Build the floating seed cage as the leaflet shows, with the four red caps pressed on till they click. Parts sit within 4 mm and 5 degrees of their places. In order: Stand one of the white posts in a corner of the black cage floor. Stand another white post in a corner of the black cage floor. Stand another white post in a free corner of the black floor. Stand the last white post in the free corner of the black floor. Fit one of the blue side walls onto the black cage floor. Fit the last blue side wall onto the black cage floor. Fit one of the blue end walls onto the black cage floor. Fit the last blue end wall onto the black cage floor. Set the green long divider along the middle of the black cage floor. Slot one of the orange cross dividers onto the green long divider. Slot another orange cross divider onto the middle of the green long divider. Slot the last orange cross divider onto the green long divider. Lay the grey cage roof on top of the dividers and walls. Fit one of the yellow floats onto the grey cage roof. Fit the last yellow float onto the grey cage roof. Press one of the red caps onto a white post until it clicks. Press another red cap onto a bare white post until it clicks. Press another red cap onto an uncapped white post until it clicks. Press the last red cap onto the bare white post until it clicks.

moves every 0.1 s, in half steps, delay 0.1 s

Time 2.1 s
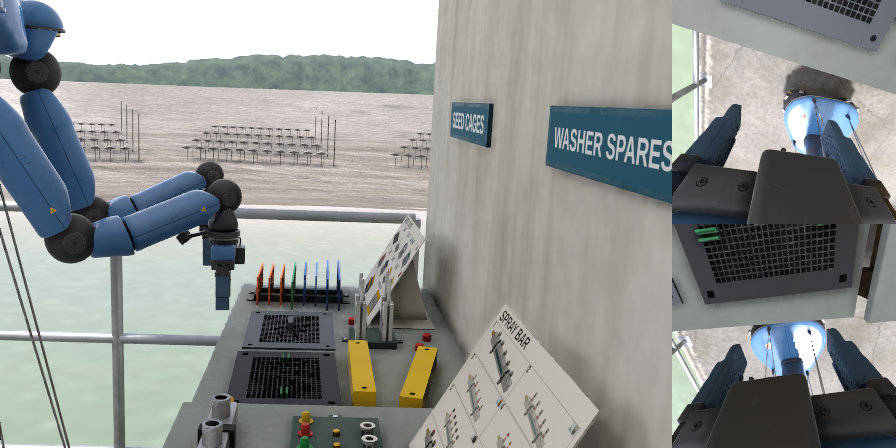C509 R441610630500600500512500401094e372569595 L417610729500600500512500401094e348574695

hold
R495500492 L506498506500498500500
R488502478 L514494516500494500500
R477506454 L527488532500488500500
R467508429 L544482550500482500500
R460510415 L550482556500480500500
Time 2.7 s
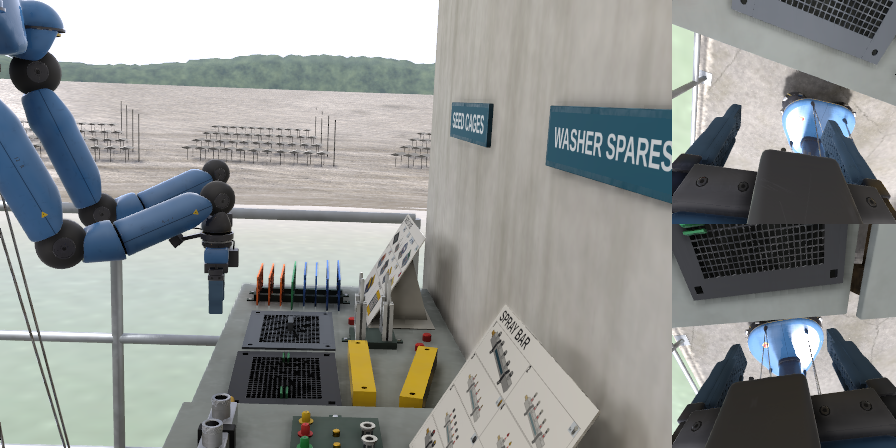C509 R438610623500600500512500401094e369571592 L421608735500600500519500402094e352573698

R457512408 L544482550500482500500
R452512408 L532486535501486498500
R447512409 L518492521501492498500
R440510416 L506496509
R431508423 L501498503500498500500
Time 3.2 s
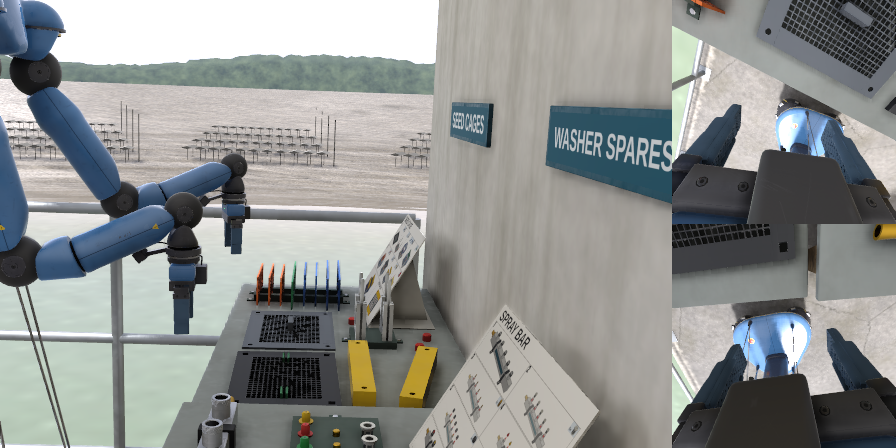C509 R424614598500600500512500401094e352578580 L431605745500600500531500405094e363566706

R421508435
R412508448
R406506461
R400504474
R396502481
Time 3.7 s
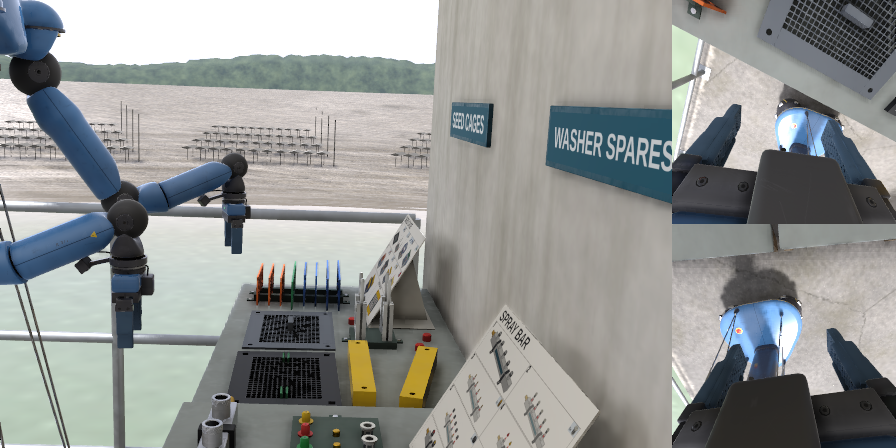C509 R400616584500600500512500401094e327579574 L431605745500600500532500405094e364566706

R396502484
R397502486
R399502488
R399502488
R402502487
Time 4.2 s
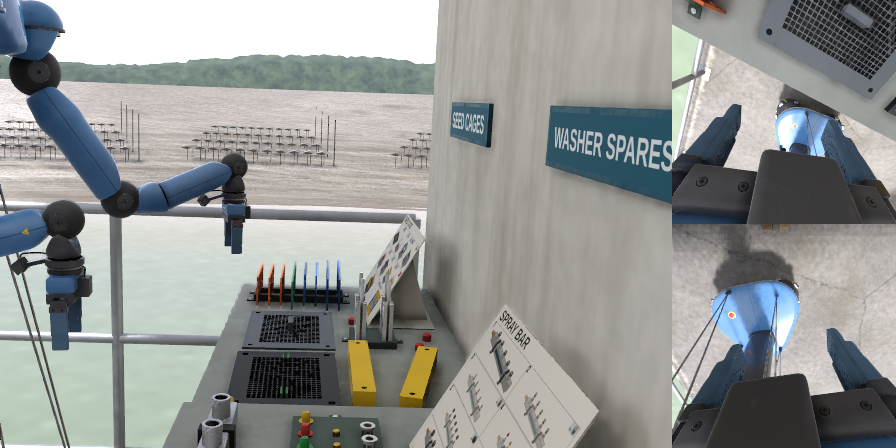C509 R372616580500600500512500401094e296571571 L431605745500600500532500405094e363566706

R421500490
R447500494
R472500496
hold
R500500500
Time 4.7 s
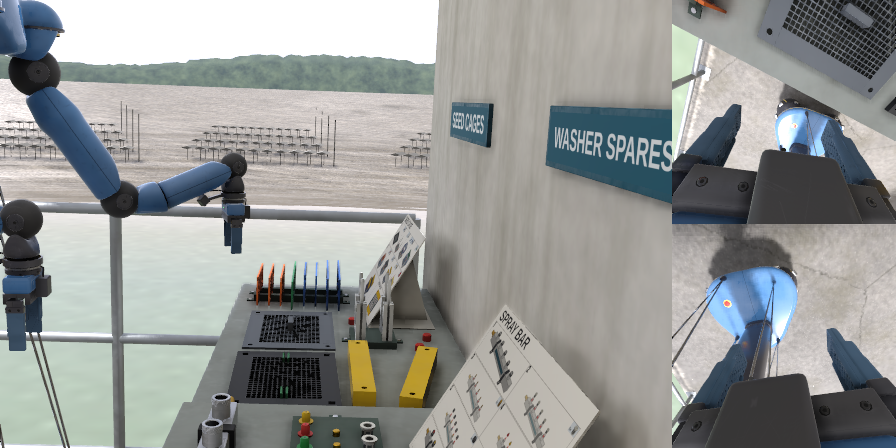C509 R356616578500600500512500401094e276558568 L430605745500600500532500405094e363566706

hold
hold
B502501498
B506503492
B512507484
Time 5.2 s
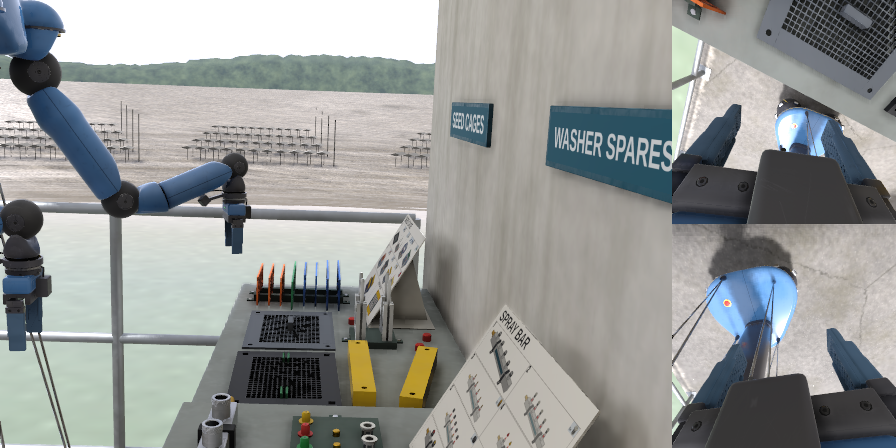C509 R356616578500600500511500401094e277558568 L431604744500600500531500405094e364566706

B518510477
B524513470
B529516464
B532518459
B535519455
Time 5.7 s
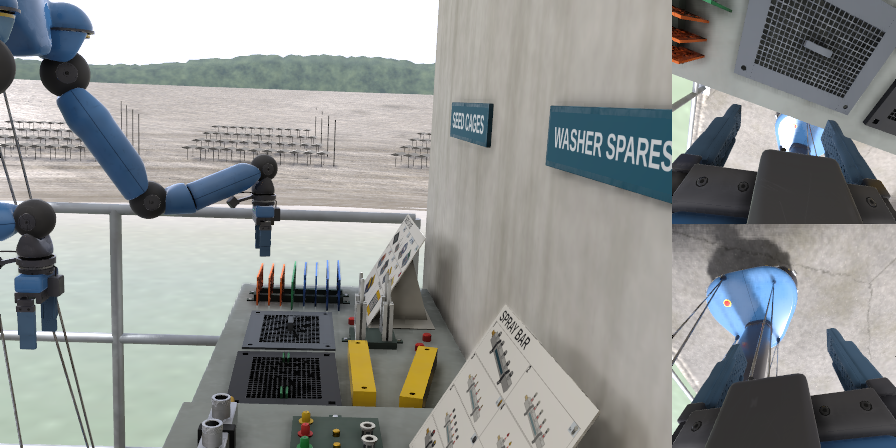C509 R362616581500600500500500400094e281558579 L456605738500600500521500402094e382566708

B538519452
B539520450
B539520449
B539520450
B538520452
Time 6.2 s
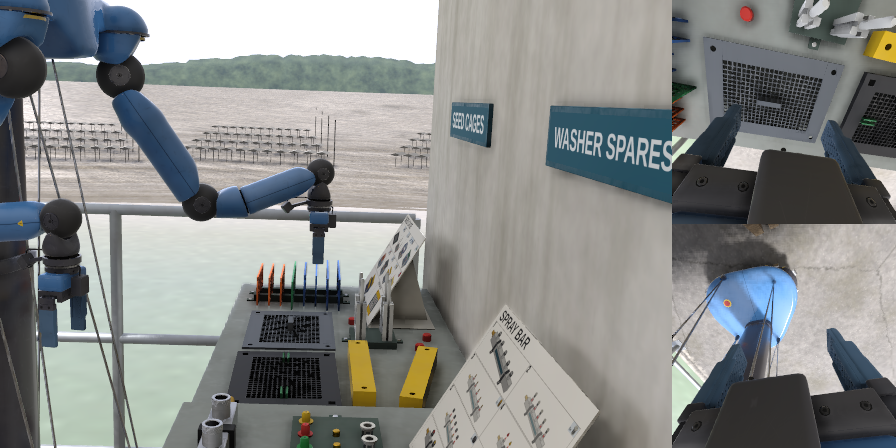C509 R373616584500600500481500402094e293558597 L495605721500600500502500400094e415566705

B535519455
B531517459
B527515465
B523512471
B518509477
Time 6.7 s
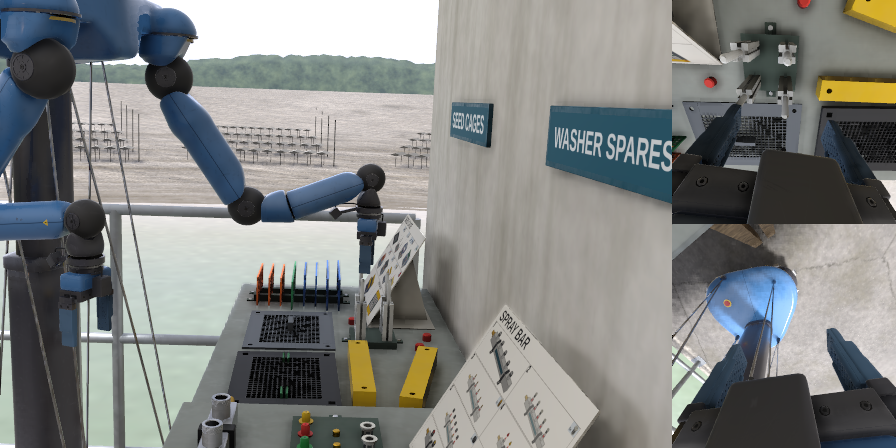C509 R383616586500600500466500406094e306558612 L525605701500600500486500401094e445566698

B512506484
B505504492
hold
hold
hold
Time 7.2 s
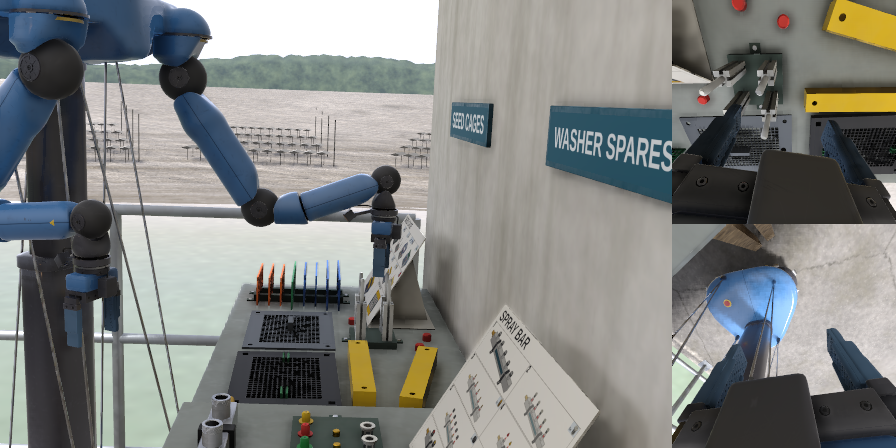C509 R385616585500600500462500407094e311558615 L531605695500600500482500402094e454566694

hold
hold
L503502499
L495502504500496500500
L484502511500492500460
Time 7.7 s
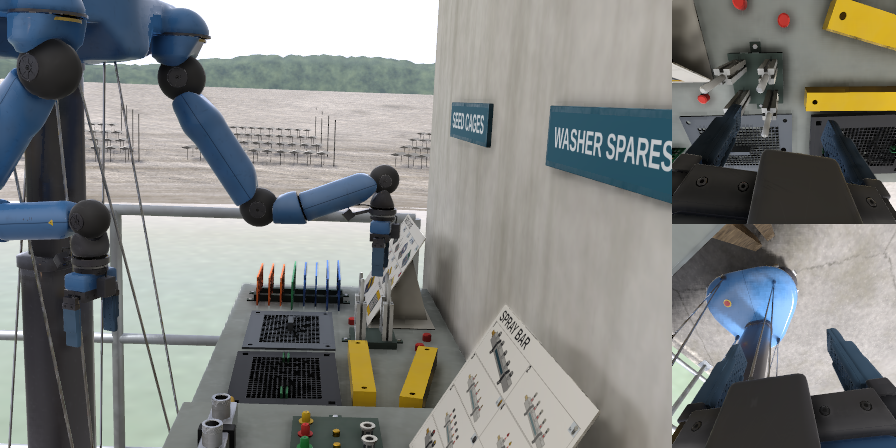C509 R385616585500600500462500407094e310558615 L531605695500600500482500402094e453566694

L468508520500486500460
L459514524500480500460
L463518521500480500460
L474518519500484500470
L485512512500488500500
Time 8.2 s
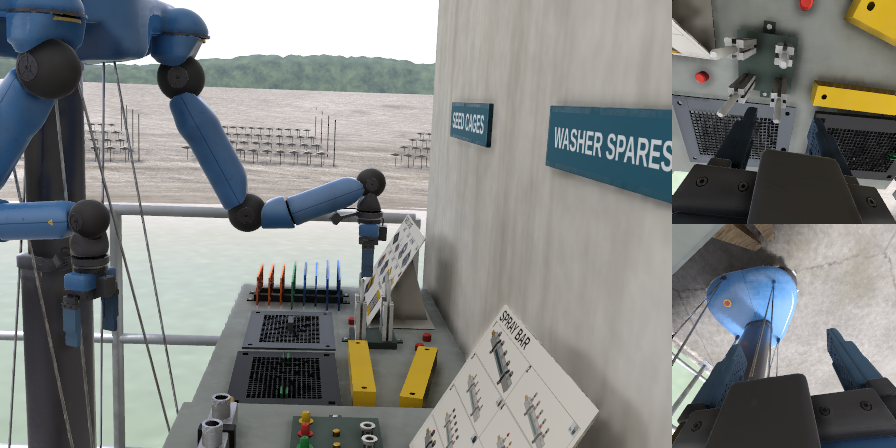C509 R385616586500600500462500407094e311558615 L522608701500600500497500400054e446570696

L491508506
L495504504500498500500
hold
hold
hold
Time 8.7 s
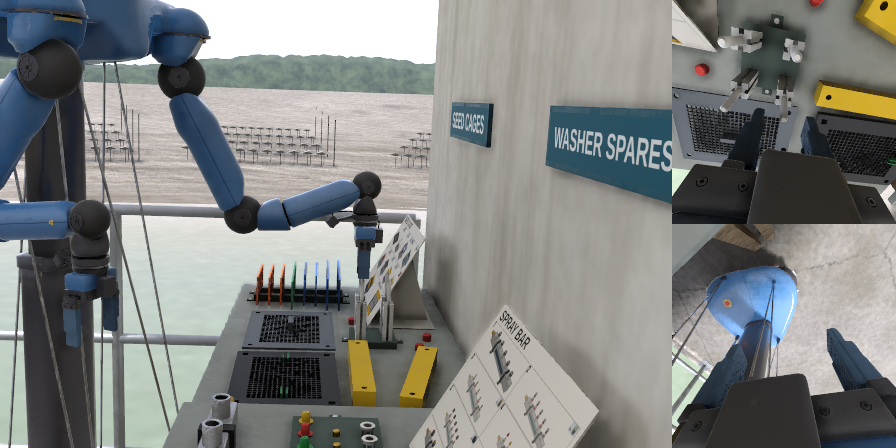C509 R385616585500600500462500407094e311558615 L521610702500600500502500400045e443571696

hold
hold
L500514500
L500532500500498500500
L498558499
L498574499500498500500
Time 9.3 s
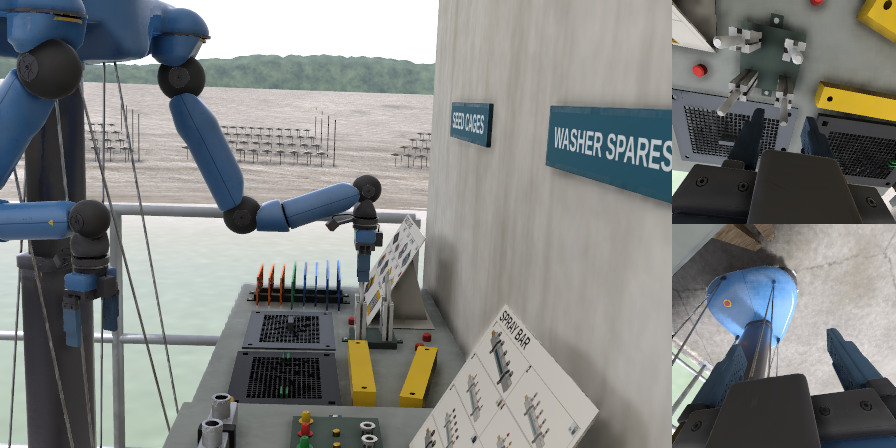C509 R385616585500600500462500407094e311558615 L521613702500600500502500400045e443571696

L500574500
L500562500
L500540500
L500520500
L500508500
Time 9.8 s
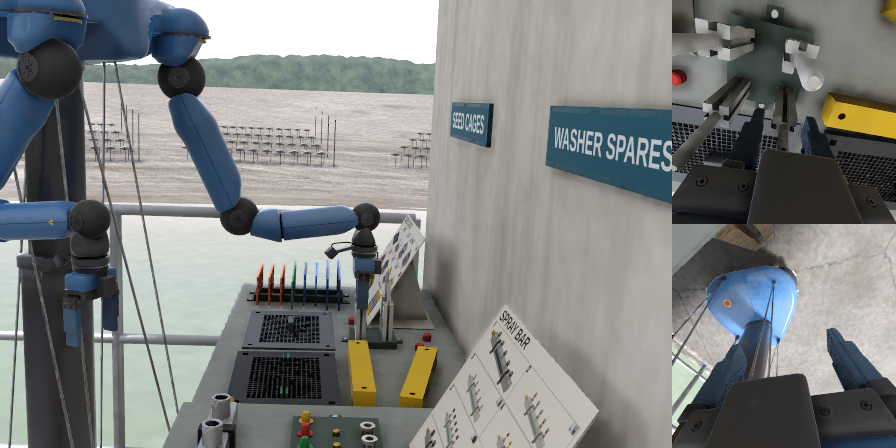C509 R385616586500600500462500407094e311558615 L521631702500600500503500400045e441572696

hold
hold
L500498500500500500470
hold
hold
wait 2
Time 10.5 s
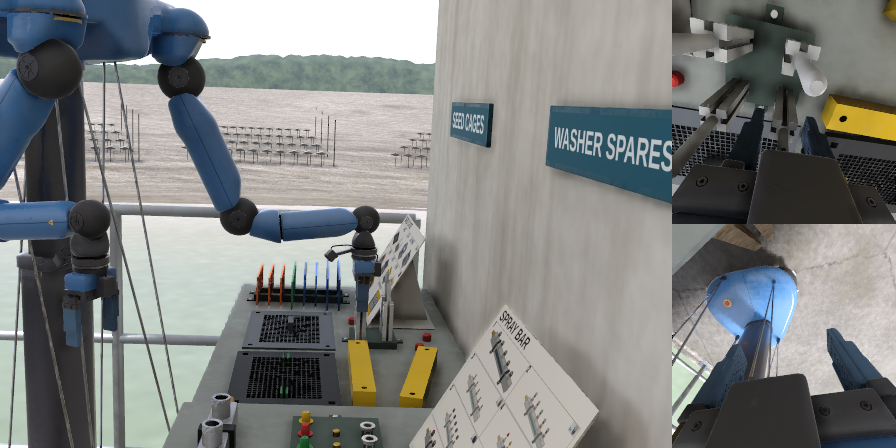C509 R385616585500600500462500407094e311558615 L521632702500600500503500400045e441572696

hold
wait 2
L500498500
L500490500
L500480500
L500466500
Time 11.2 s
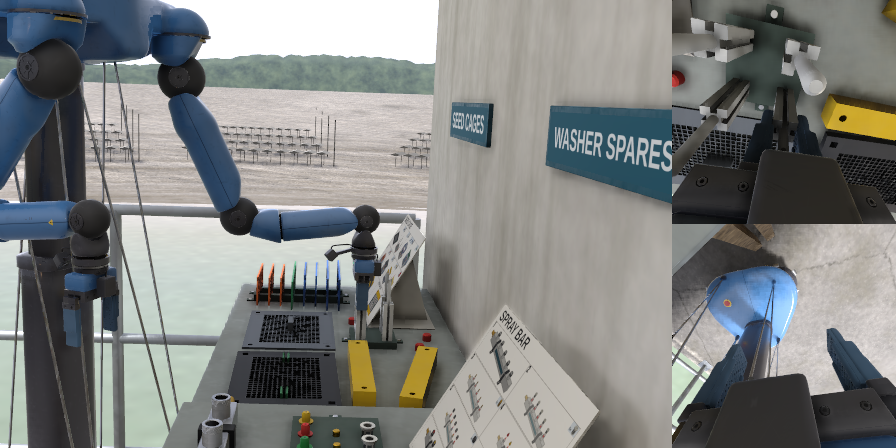C509 R385616585500600500462500407094e311558615 L521631702500600500503500400026e441572696

L500458500
L500462500
L500474500
L500488500
hold
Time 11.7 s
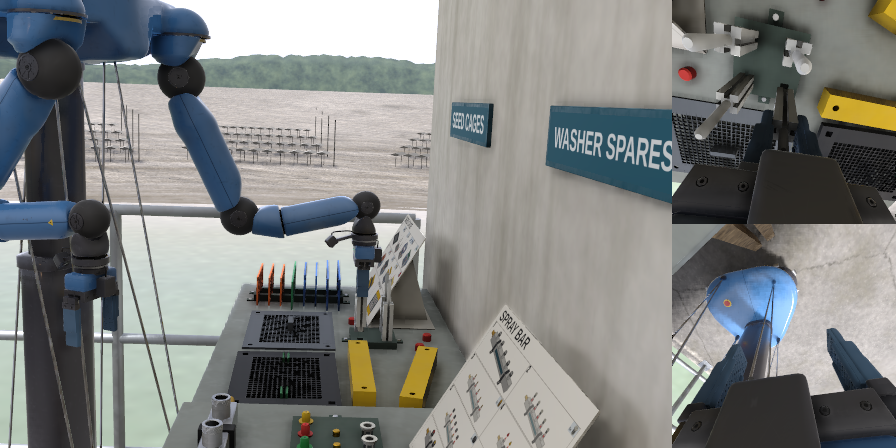C509 R385616585500600500462500407094e311558615 L521622702500600500503500400026e441572696

hold
L490496486
L478494467
L463492443500498500500
L448490422
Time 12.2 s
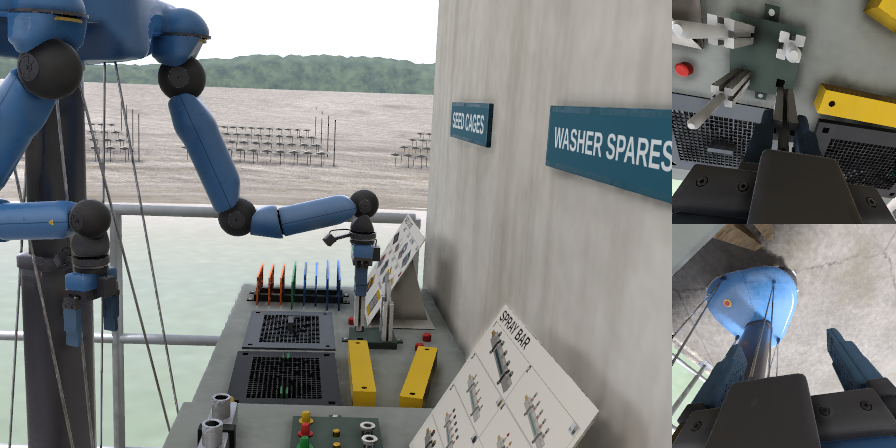C509 R385616586500600500462500407094e311558615 L519621699500600500503500400026e439573695

L440490412
L439494409
L441500407499498502500
L442502408
L442504408
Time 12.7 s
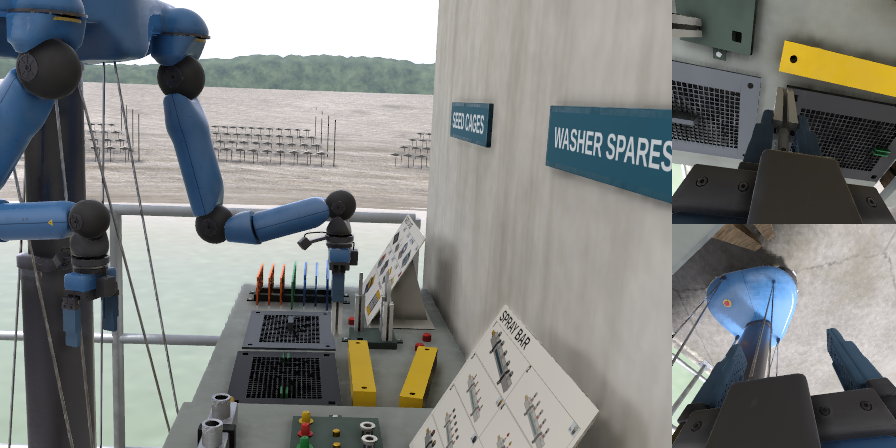C509 R385616585500600500462500407094e311558615 L503619675500600500505500400026e426577690

L441506407
L441508407
L441508407
L442508406
L442508406
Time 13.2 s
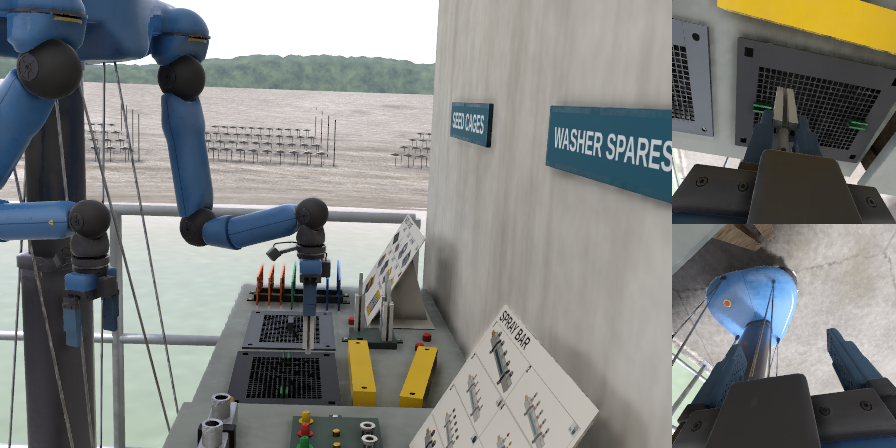C509 R385616585500600500462500407094e311558615 L486621650500600500505500400026e417578687

L441510407
L442510408
L443510407
L442510406
L440508405
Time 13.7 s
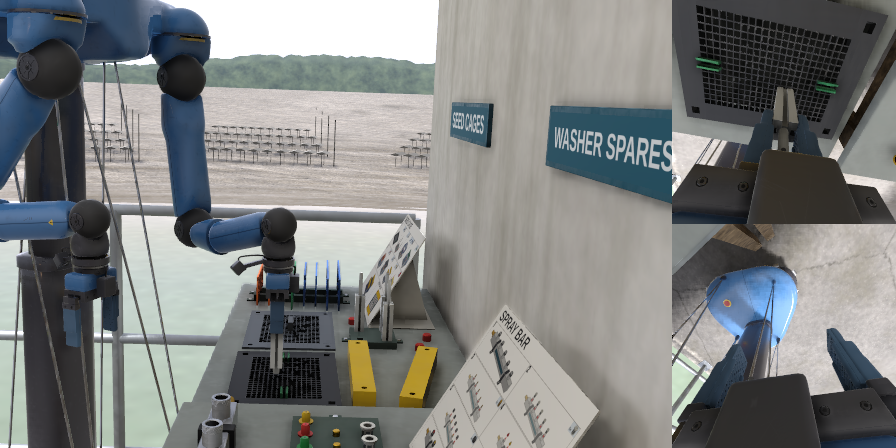C509 R385616586500600500462500407094e311558615 L470624625500600500505500400026e416578682

L443508407
L448508417
L459506431
L472502454
L486500477
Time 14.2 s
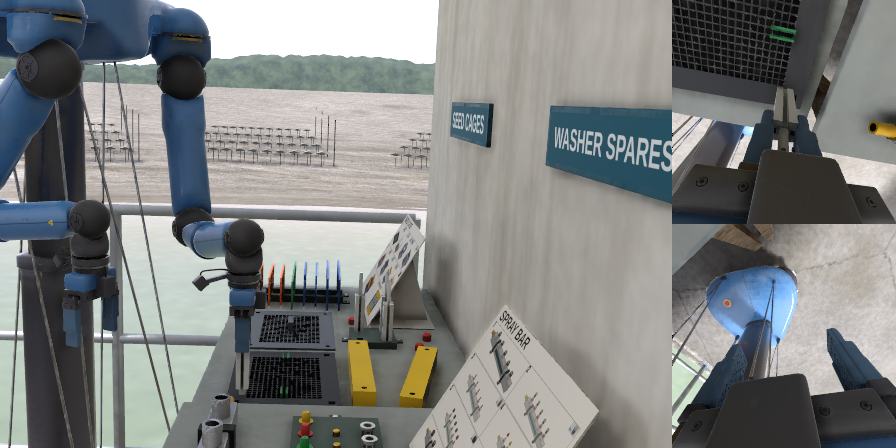C509 R385616585500600500462500407094e311558615 L455626602500600500505500400026e417576672

L495500492
L498500499
hold
hold
L500500500
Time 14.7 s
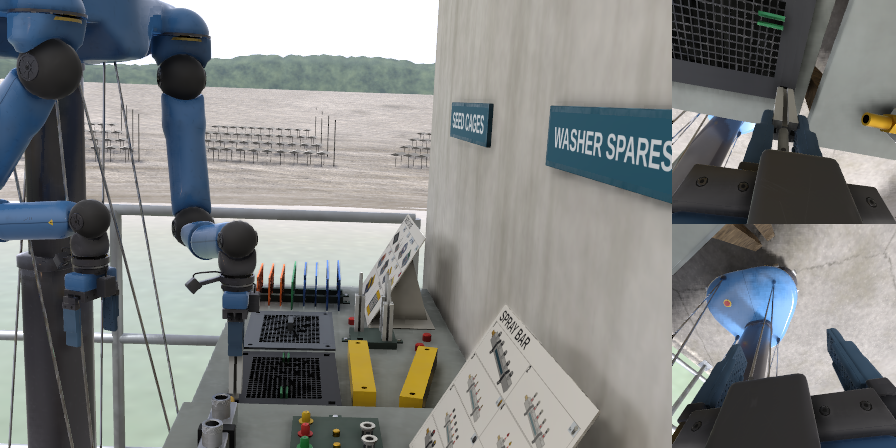C509 R385616586500600500462500407094e311558615 L453626599500600499505499400026e417576670

L500504500
L500508500
L499510502
L499510502
L500510500
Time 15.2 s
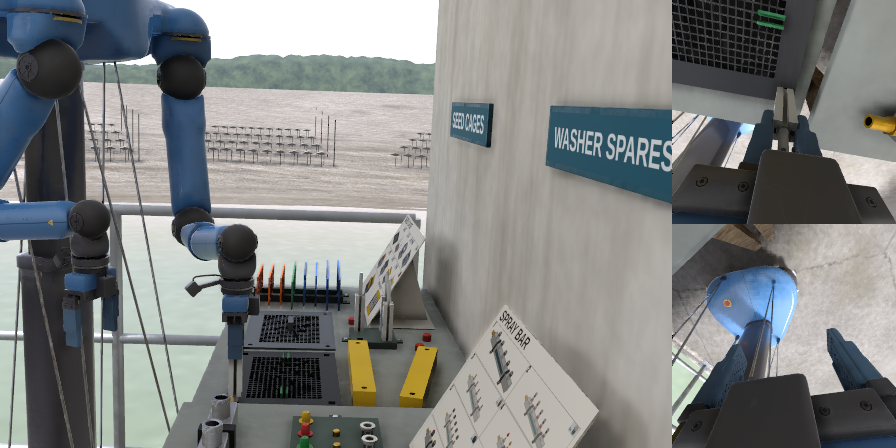C509 R385616585500600500462500407094e311558615 L453628599500600500505500400026e417576670

L500510500
L500510500
L500510500
L500510500
L500508500
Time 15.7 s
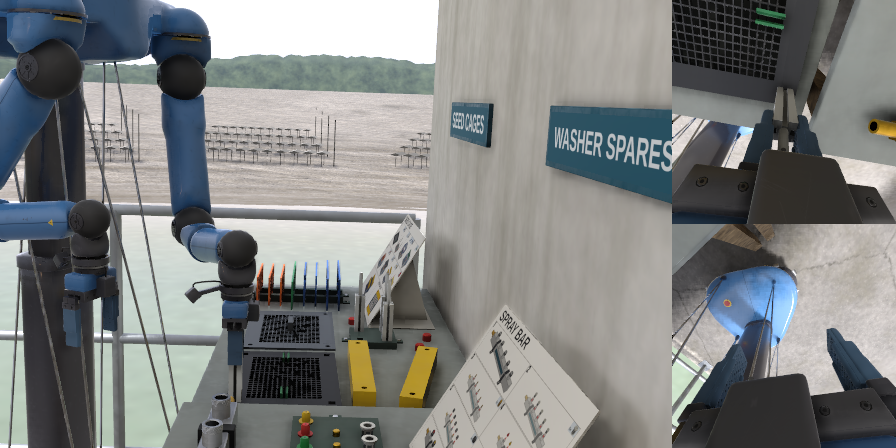C509 R385616585500600500462500407094e311558615 L453631599500600500505500400026e417576671

hold
hold
L500500500500500500519
hold
hold
hold
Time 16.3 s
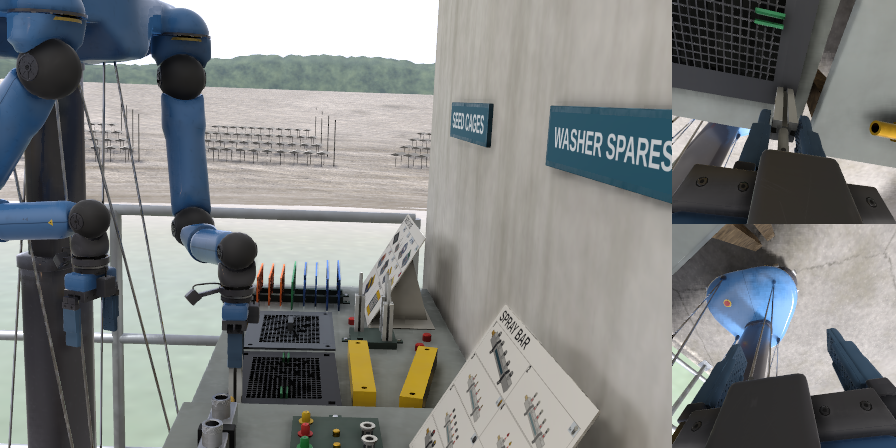C509 R385616585500600500462500407094e311558615 L453632599500600500505500400038e417576671

hold
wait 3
L500484500
L502468501
L510450499
L521438501
